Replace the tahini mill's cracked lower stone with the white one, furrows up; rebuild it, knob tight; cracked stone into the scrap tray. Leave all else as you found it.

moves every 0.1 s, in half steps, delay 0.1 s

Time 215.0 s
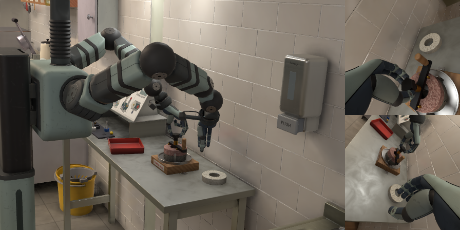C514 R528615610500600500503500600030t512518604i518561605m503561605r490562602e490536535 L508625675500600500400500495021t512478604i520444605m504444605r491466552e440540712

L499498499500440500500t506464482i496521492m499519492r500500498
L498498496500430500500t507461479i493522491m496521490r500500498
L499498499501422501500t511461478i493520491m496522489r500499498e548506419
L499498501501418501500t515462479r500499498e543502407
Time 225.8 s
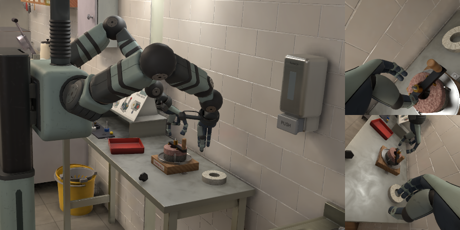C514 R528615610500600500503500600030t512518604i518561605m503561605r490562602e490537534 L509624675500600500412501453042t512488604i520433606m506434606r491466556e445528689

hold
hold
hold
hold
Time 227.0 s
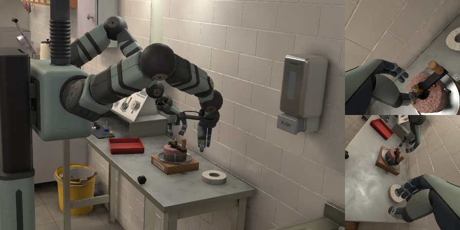C514 R528615609500600501503499600030t512518604i518561605m503561605r490562602e490537534 L509624675500600500416500446029t512482604i520441606m506441606r491466556e446528687

Lt500496500i499506500m500506500
Lt500496500i499506500m500506500
Lt500496500i500506500m500506500
Lt500496500i500506500m500506500
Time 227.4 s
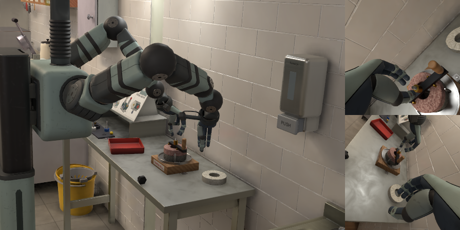C514 R528615610500600500503500600030t512518604i518561605m503561605r490562602e490537534 L509624675500600500415500447017t513478604i520448606m506448606r491466556e446528687

Lt500496500i500506500m500506500
Lt500495500i500506500m500506500
Lt500495500i500507500m500506500
Lt500495500i500506499
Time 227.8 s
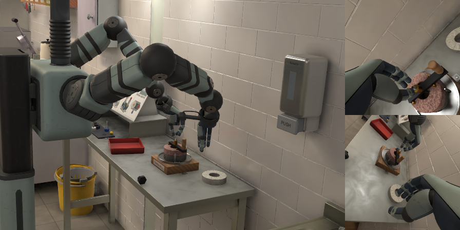C514 R528615610500600500503500600030t512518604i518561605m503561605r490562602e490537534 L509624675500600500415500447005t513473605i520454606m506455606r491466556e446528687

L497496500t500495500
L497492500t500495500
L497490500t500495500
L497490500t500495500
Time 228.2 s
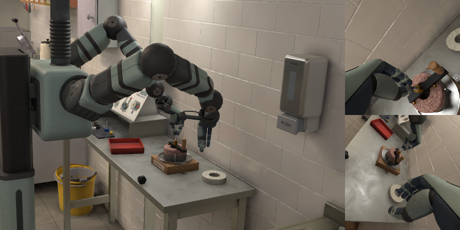C514 R528615610500600500503500600030t512518604i518561605m503561605r490562602e490537534 L509623675500600500415500447000t513468605i520458605m506458606r491466556e445528687

L497490500t500497499m499502499
L499490501t501492497i499504499m499505498r500500499
L497492503t501488495i498506498m499506496r500500497
Lt500496499i499502500m500502499
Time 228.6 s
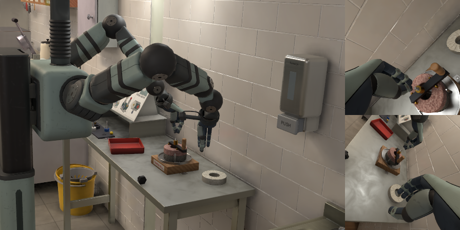C514 R528615610500600501503500600030t512518604i518561605m503561605r490562602e490537534 L509621675500600500415500447000t513465604i520459605m505459605r491466555e444527687

L497498500t500497499i499502499
Lr500500498
Lr500499498
hold
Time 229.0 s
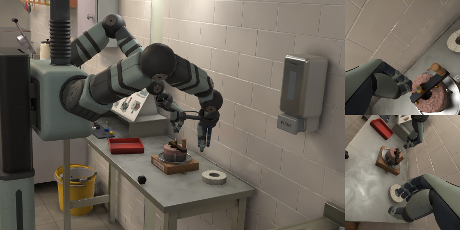C514 R528615610500600500503500600030t512518604i518561605m503561605r490562602e490537534 L509621675500600500415500447000t512466604i519460605m505459605r491466552e444527687

Rt500499500i500501500
Rt500494501i500507502m500503501r500497499
Rt500485502i501517502m500512502r500485491
Rt500477500i502521501m501521501r502473474 Lt501496499i501499500
Rt500477498i502521498m502524499r502475459
Rt500484497m502518498r502486465
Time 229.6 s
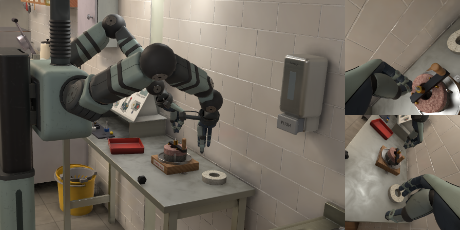C514 R528615610500600500503500600063t512502606i519579607m504575607r490541587e490537534 L509621675500600500415500447000t512466604i519461605m505459605r491465551e444527687

Ri501507498r501497480 Li500499500
Rr500500493
Rr500501496 Lt500496498
Rm500501500
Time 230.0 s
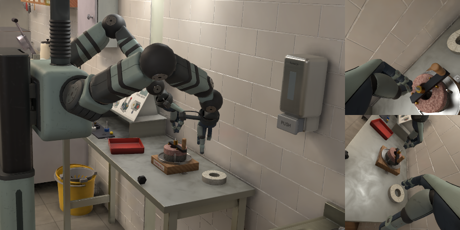C514 R528615610500600500503500600081t512490603i520589604m505589605r492533558e490537534 L509621675500600500415500447000t512467605i519461605m505459605r491465551e444527687

R496500502t500505501i500498500m500498500 L496496502t500497498m500501499
R489504503503504503500t500509501i500495501m500494500 L492482506t500504500i502492502m500494501r500500501
R479508505506510508500t500512501i500492501m500491500 L484470515500504500500t500517501i502478502m501480501r500501503
R469514507508518515500t500512500i500490500m500489500 L462474539500510500500t500525501i502474502m500475501r500501504
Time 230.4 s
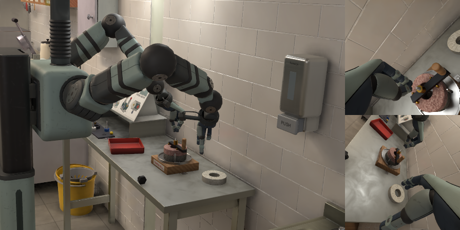C514 R527616610498600502505498600077t512496604i520585605m505586605r492534556e490538533 L508618676500600500415500447000t512468604i520459605m505457605r491465551e442524689

R461520511511522518500t500510500i500489500m500489500 L444488563500516500500t500522500i501475499m500476499
R458522514512524519500t500504500i500490500m500490500 L433498575499520499500i499484498r500500502
R458522514513526522500t500504500i500496500m500495500 L431502577499522499500t501505499m500493499e425502596
R458524511513526522500t500504500i500499500m500499500 L431502577500522500500e415510595
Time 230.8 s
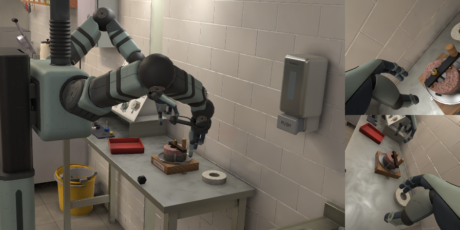C514 R519620612485598512523492597055t512506605i520573605m505573605r492534556e489546527 L496616690501600500409501458047t512491604i521431606m506431605r491466555e427521707

R457526509513524522500t501512499i500497500m500498500r500500499 L429502576500520500500e406518590
R457524509514524520500t500501500i500498500m500499500 L429500576500520500500e394526585
R458524511514524520500t500498500m500498500 L428502578500522500500
R457524512514524520500 L428502578500522500500
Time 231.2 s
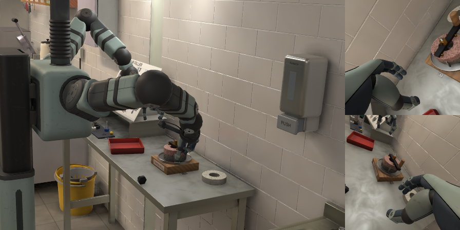C514 R510626615472593526543488590046t513512604i520571605m505571605r492534555e487556521 L481617706501600500404501473050t513492604i520429605m506430605r491466555e403527725

R455524511513526522500 L429502576501520501500
R458524511513526522500 L433502572501520501500
R458526508513524522500 L438502566500518500500
R458526508514524520500 L453502552500514500500
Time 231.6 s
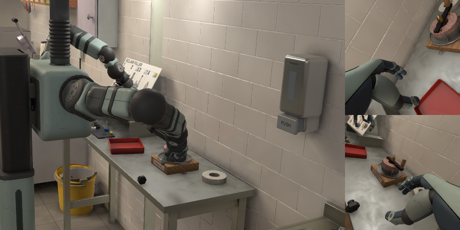C514 R501631618465585539559488580050t512508604i520571605m505571605r492534555e486564518 L467617721501600500401501486050t513492604i520429605m506430605r491466555e382536733

R458526508512526519500 L466502534501510501500e452542508
R458526508513526522500 L483500517501506501500e478524504
R459524509513524522500 L493498505
R461524508512524519500
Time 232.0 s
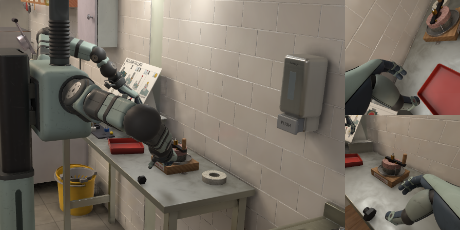C514 R491637621460573556577493564050t512508604i520571605m505571605r492534555e484572516 L460618729501600500400501495050t513492604i520429605m506430605r491466555e370546735

R461524508512524519500r500500501
R468518506511518515500
R478512504508512509500
R489506501503508505500
